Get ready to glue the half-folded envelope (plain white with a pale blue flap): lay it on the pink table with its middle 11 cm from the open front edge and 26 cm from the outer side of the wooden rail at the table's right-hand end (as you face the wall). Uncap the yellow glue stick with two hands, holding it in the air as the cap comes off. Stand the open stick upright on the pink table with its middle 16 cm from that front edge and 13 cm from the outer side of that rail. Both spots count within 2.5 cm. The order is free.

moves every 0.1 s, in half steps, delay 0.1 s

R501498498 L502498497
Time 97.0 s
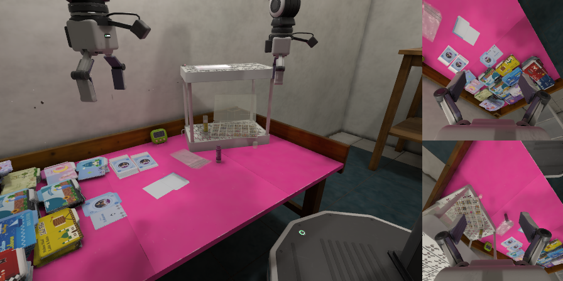C524 R553534441500600500482500402096e538410472 L445526365500600500482500402096e497423330

R501504498 L504502498
R501516498e497518498 L504516498e501528498
R501532498e498534499 L501532498e501544498
R501546498e495548497 L501548498e499560497
R501552498e490552490 L501550498e499562497
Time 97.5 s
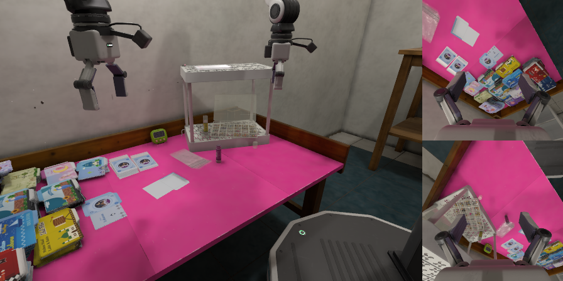C524 R553538441500600500482500402096e537414472 L445530365500600500482500402096e497428330

R501550498e490552493 L502548497e499560497
R501542498e497544498 L502542497e501552498
R501538498e500540500 L504538498e501550498
R502538497e500540500 L504538498e500548500
R501530498e508534506 L501530498e500540500
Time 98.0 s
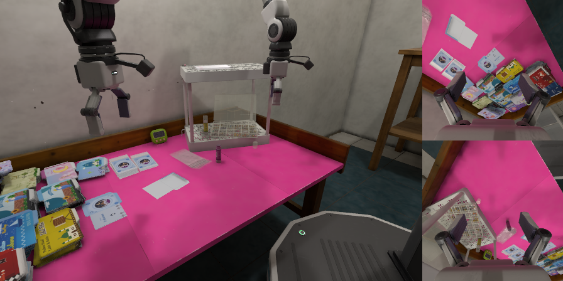C524 R553552441500600500482500402096e536426471 L445543365500600500482500402096e497440330

R501516498e508518506 L501514498
hold
hold
hold
hold
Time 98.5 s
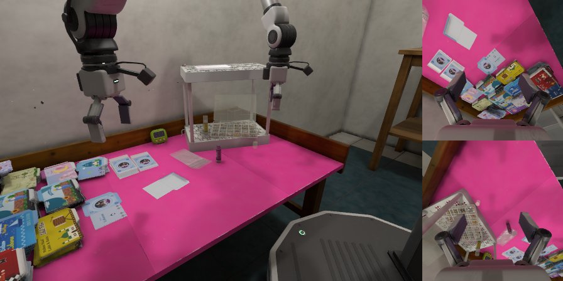C524 R553555440500600500482500402096e538431472 L445546365500600500482500402096e497444330

hold
R482504490502502504460
R460512480504504508460
R434520469504504512460 L502500497
R416526460506506516460
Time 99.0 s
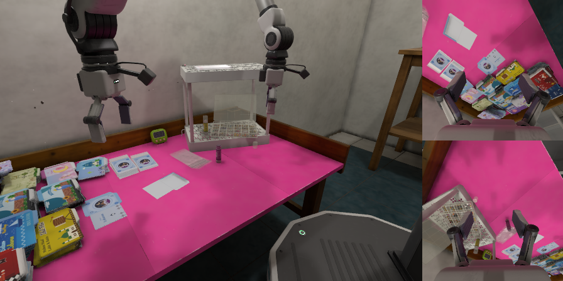C524 R547557438497600501480501402062e531432466 L445547365500600500482500402096e497444330

R407530456506508519462
R406530453504508519500
R407528456504508519500
R407528456505508521500
R405530455505508521500
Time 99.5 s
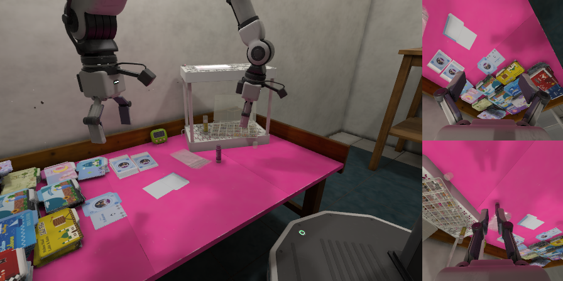C524 R524565427482598507473502404016e511437436 L445547365500600500482500402096e498444330

R405530455505508521500
R405528458505506521500
R406528458506506519500
R404530456506508519500
R406532458505508521500
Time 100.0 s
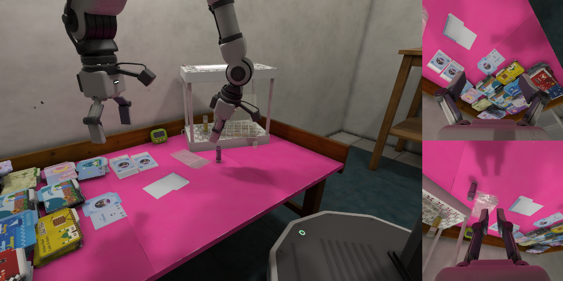C524 R499574416467593514467503406016e504444411 L445547365500600500482500402096e498444330

R406534458505508521500
R409538460506508519500
R413542460505508518500
R417548463506506516500
R428546468504504515500
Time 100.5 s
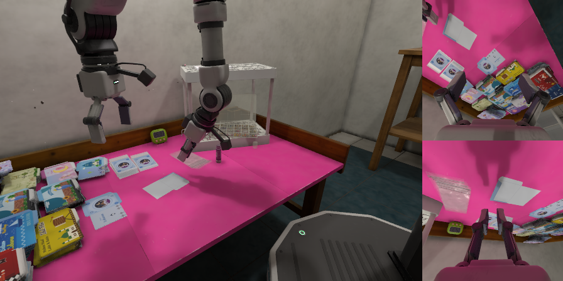C524 R475584405454587521460501408016e506457397 L445547365500600500482500402096e498444330

R443538473504504512500
R461526483503504509500
R473518489
R485508497
R494502501501500503500
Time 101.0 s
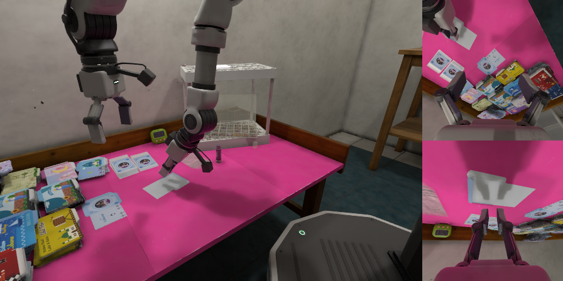C524 R463593399449582525457500410016e510471392 L445547365500600500482500402096e498444330

hold
hold
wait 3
R503496499
hold
R503496499
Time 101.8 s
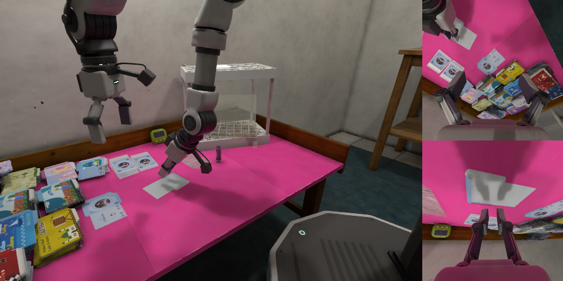C524 R463593400448582525457500410016e511472392 L445547365500600500482500402096e498444330

hold
hold
R503500499
R506516495
R511532491
R511532491
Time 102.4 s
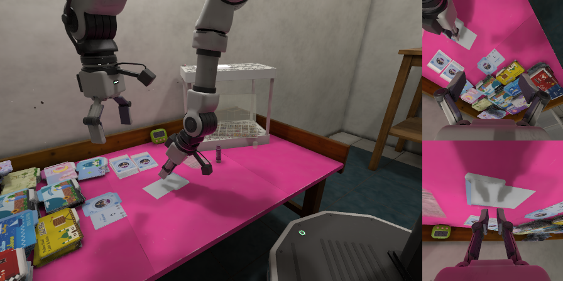C524 R463594399448582525457500410016e511473392 L445547365500600500482500402096e498444330

R505522496
R503512499
R504504501
R524502500
R550502498
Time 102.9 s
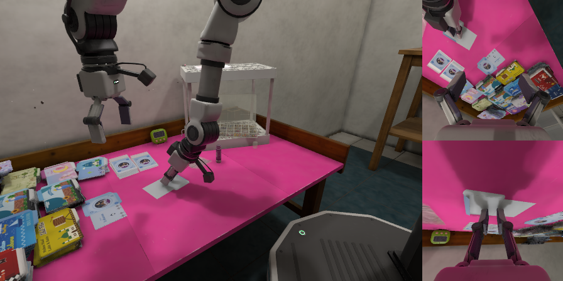C524 R464600398448582525457500410016e514479392 L445547365500600500482500402096e498444330

R579502498
R602502499
R614502503
R613502504
R614502507
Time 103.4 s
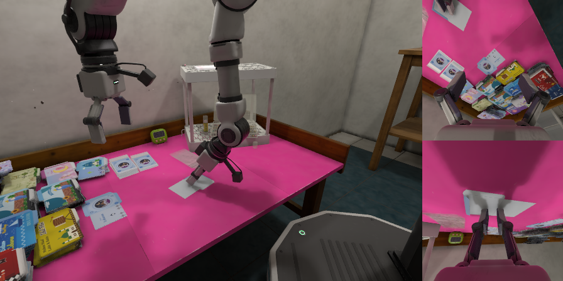C524 R487600398448582525457500410016e513477391 L445547365500600500482500402096e498444330

R614502510
R615502515
R613502519
R614502521
R610502524
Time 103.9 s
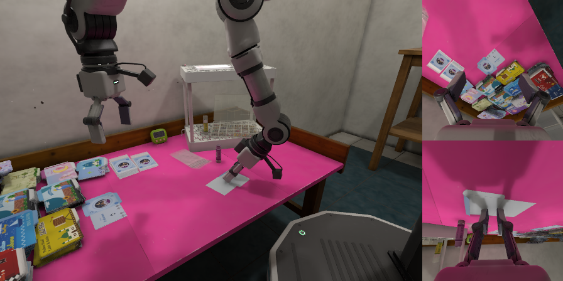C524 R515600402448582525457500410016e515481394 L445547365500600500482500402096e498444330

R610502526
R611502529
R610502534
R605502535
R580502528
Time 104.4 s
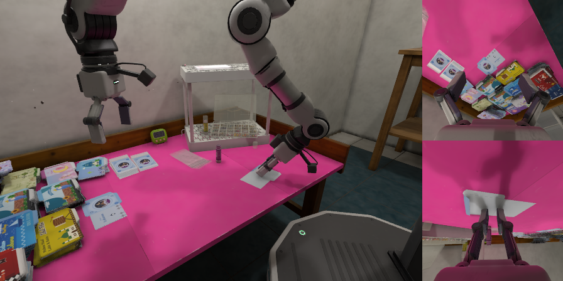C524 R542600409448582525457500410016e522493402 L445547365500600500482500402096e498444330

R553502519
R526502508
R511502502
hold
hold
R499478502
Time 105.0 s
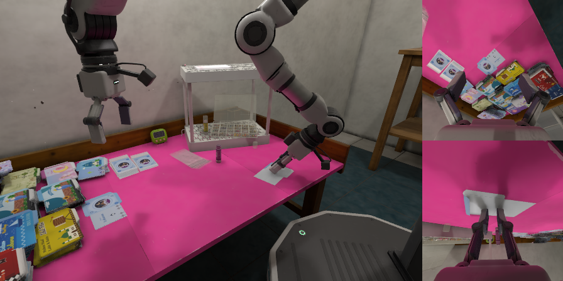C524 R552599412448582525457500410016e527498408 L445547365500600500482500402096e498445330

R494456508500502500500
R478432521503508502500
R462418535505516506524
R446418548507520507500
R439428558509522508500
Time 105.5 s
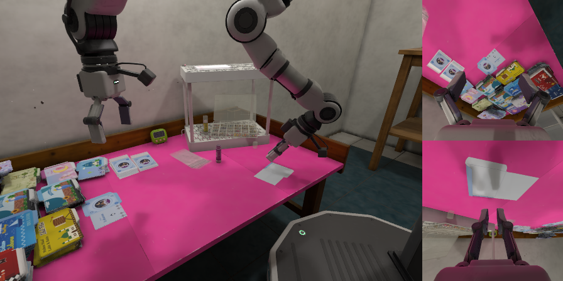C524 R548587416448581529452500412019e520489410 L445547365500600500482500402096e498444330

R431448567509522511500
R423466571509524511500
R421482574508524510500
R421492574509524508500
R419498576509524508500
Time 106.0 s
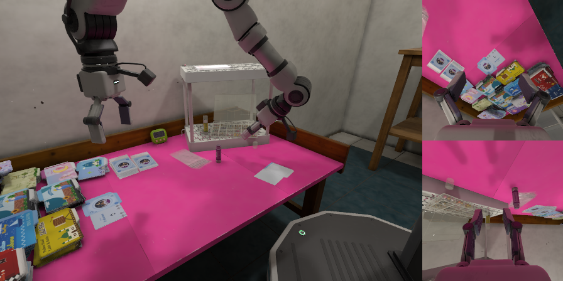C524 R529576434449574544436501424040e512472418 L445547365500600500482500402096e498444330

R422498573509522508500
R422498573508522510500
R426498570507520507500
R440498556505516506500
R460496538504512505500
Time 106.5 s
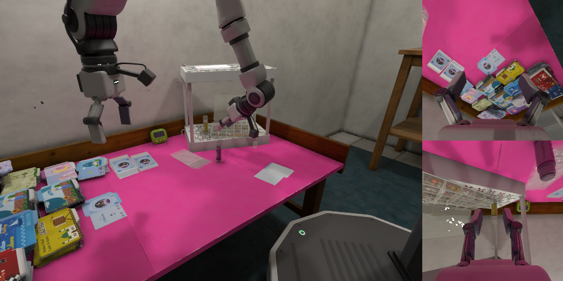C524 R508576453454567559422501438040e511465426 L445547365500600500482500402096e498444330

R480498518
R492498504502502501500
R501498498
hold
hold
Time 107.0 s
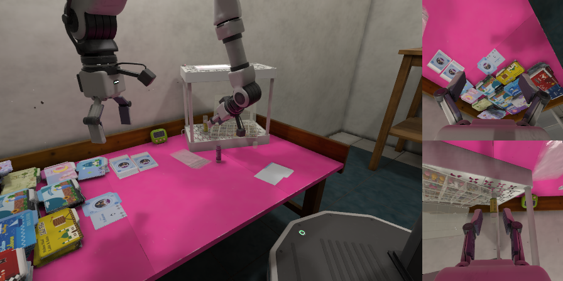C524 R503576459456565562418500442040e512464427 L445547365500600500482500402096e498444330

hold
hold
R502498497
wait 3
R496502507
R487508515
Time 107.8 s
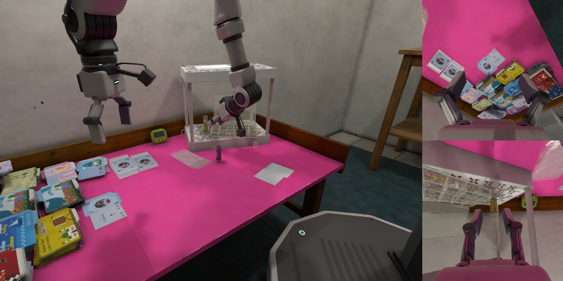C524 R503576458456565562418500442040e511464427 L445547365500600500482500402096e498444330

R478514529
R474518535
R471522539
R473520537
R479514527502498501500
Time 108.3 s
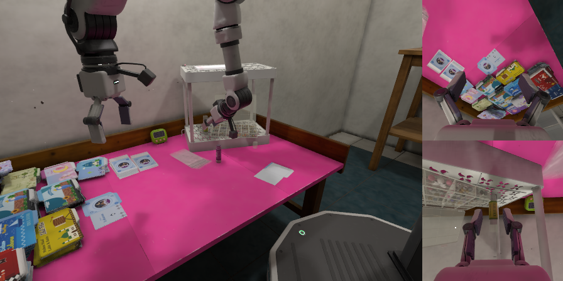C524 R496582467456565563418500442040e514467431 L445547365500600500482500402096e498444330

R486506517
R493502507
hold
hold
R504496498500500500460
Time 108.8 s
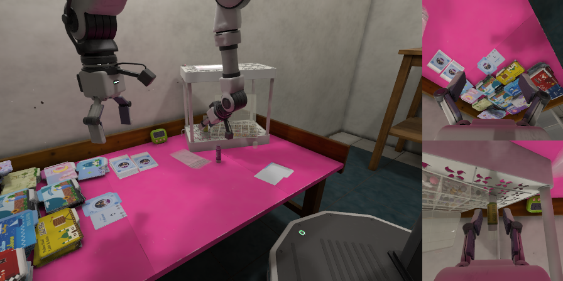C524 R493584470456564563419500442040e516470433 L445547365500600500482500402096e498444330

hold
R501498498
hold
hold
hold
R501476498 L504498498503508502460
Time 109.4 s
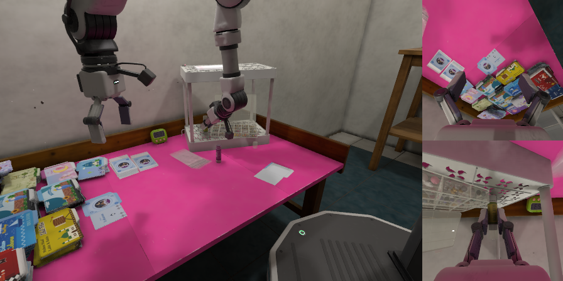C524 R494583470456564563419500442017e516470433 L445547365500600500482500402096e498444330

R503452495 L505498496508516503460
R518436474500496500500 L508496496511526502460
R535438449500490500500 L508496496514532505469
R548450426502486501500 L509498497515536506500
R548466414502484501500 L509496497515536506500
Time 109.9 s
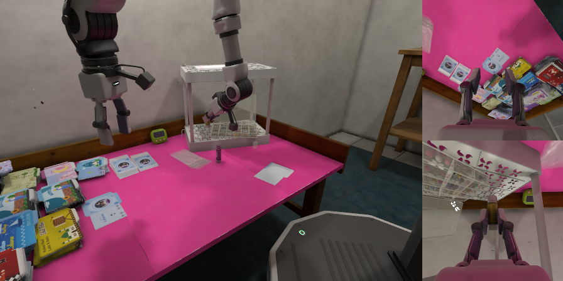C524 R497573465454565561421500439017e512459433 L446547365498600507466506406041e497439330

R537478409502478501500 L511498498515538506500
R516482412500472500500 L509496497515538506500
R497488423500466500500 L509498497514538505500
R484492431500462500500 L509498497514538505500
R474494434500460500500 L509498497515536506500
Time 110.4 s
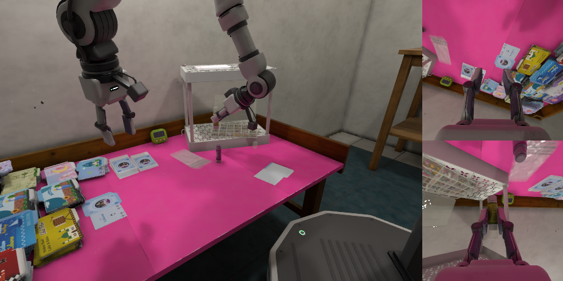C524 R504567444442564550435501424017e509458422 L448547365498598521436515424040e495435328

R468494433499460502500 L509496497515536506500
R464494432499460502500 L511496495515538506500
R461496433500460500500 L511498495515538506500
R463496434500460500500 L511498498515538506500
R463494434499460502500 L511498498515538506500
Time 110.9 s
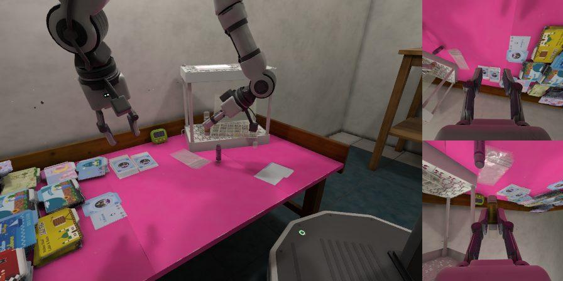C524 R496566427429564527465501406017e507457417 L450547364502594533415519451040e493434324

R462494431499458502500 L511498495515538506500
R463494434500458500500 L511498495515538506500
R464494432498458499500 L511498498515538506500
R464494432498460499500 L512498496515536506500
R463494434500460500500 L512498496514536505500
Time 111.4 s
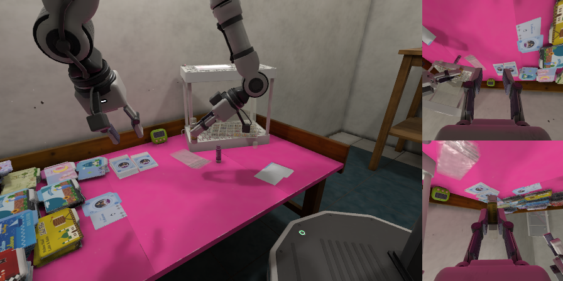C524 R486565410424564500500500400017e506454413 L452547364511589544403519485040e491436320

R461494433500458500500 L511496495514538505500
R464496432499458502500 L511496495515538506500
R464494432499460502500 L512498496515536506500
R464494432500460500500 L512498496515538506500
R466494433498460499500 L509496497515538506500
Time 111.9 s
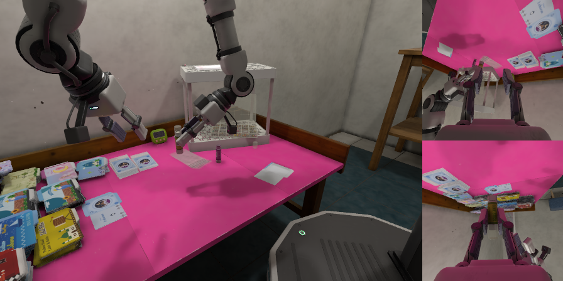C524 R477564393428564474534500406017e505451408 L455546363522584549403514520040e489440316

R466494433498460499500 L511498495515536503500
R465494435500458500500 L512498496514536505500
R465494435500458500500 L512498496515536506500
R466494436500460500500 L512498496515536506500
R475494452500470500500 L509498497512528503500
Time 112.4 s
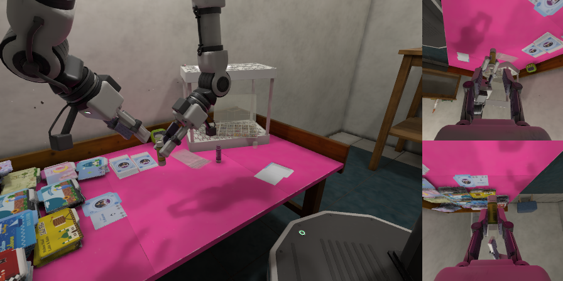C524 R467563376442565450565500424017e504449403 L457546362536579550415505553040e489447314

R484496467500480500500 L507498497506518502500
L506498499503508502500
R499498494
L503496499500500500500
hold
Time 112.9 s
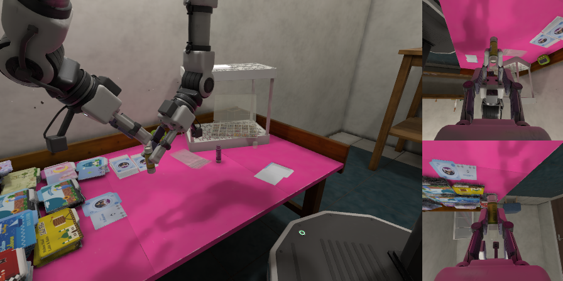C524 R463563368451565442576500435017e504450400 L458546362541577549424499565040e489450313

hold
L512518511
L521536522
L521538522498500499500
L516524516
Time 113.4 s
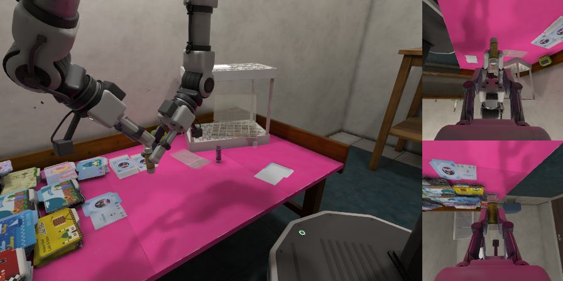C524 R463563368451565442576500435017e504450400 L460550364542577549424500565040e490454314

L510512507
L506502502
L503498499
L503496499500500500460
hold
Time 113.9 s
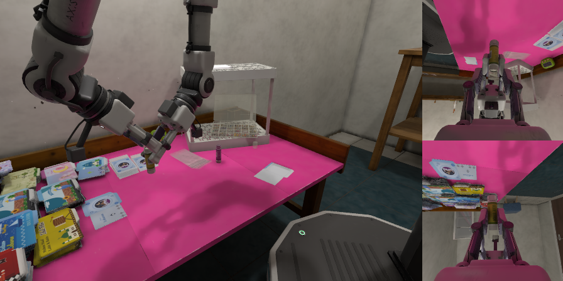C524 R463563368451565442576500435017e504450400 L462554366542577548424501565040e492458315

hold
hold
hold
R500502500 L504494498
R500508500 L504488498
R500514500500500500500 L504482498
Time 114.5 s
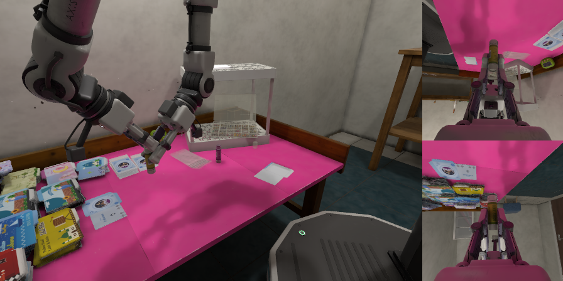C524 R463563368451565442576500435017e504450400 L461554366542577548424501565019e492458315

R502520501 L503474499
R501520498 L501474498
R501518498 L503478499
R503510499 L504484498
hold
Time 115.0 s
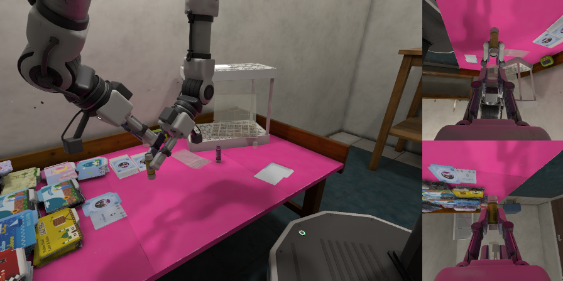C524 R463567368451565442576500435017e505455401 L461549366542577548424501565019e491453316

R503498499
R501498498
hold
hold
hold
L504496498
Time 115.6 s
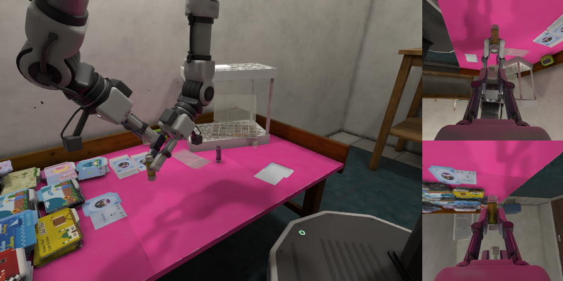C524 R463568368451565442576500435017e505455401 L462548366542577548424501565020e491452316

hold
L503496499
hold
hold
hold
R518500510500508500500 L504506498502496501500
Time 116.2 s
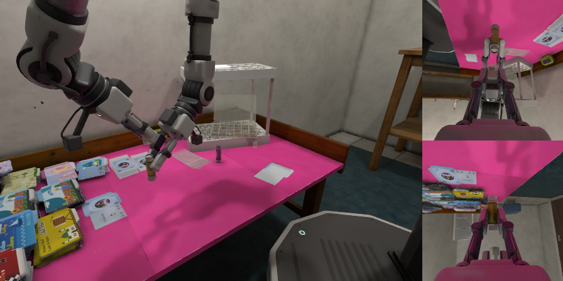C524 R463568368451565442576500435017e505455401 L462548366542577548424501565019e491451316

R536502522500518500500 L503514495502492501500
R557506537500528500500 L506526492500488500500
R572508547500534500500 L505534489499484502500
R581510552500540500500 L505538489499482502500
R581510555500540500500 L502538489500482500500
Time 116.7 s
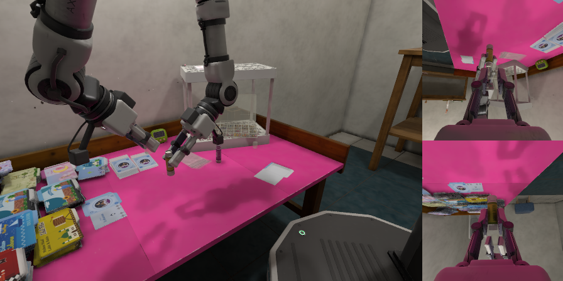C524 R476569376440565453561499421017e505455403 L462555365537577552418501557019e490453315

R582510553500540500500 L504538491500482500500
R582510553500540500500 L505538489502482501500
R581510552502540501500 L505538489501482503500
R581510552502542501500 L503538488499482502500
R582512553500542500500 L502538489500482500500
